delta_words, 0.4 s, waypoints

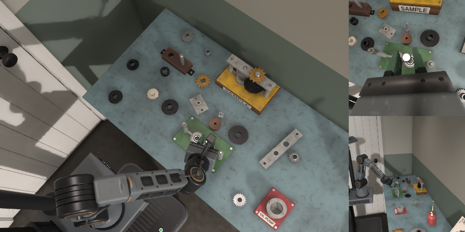R 2 1128 249, 28 61 74, 94 -1 -35, 29. Base. Camera 1251, -9 95 29, 100 10 0

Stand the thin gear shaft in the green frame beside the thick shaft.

R left 16 up 39 away 24 tipaway 1 ccw 3
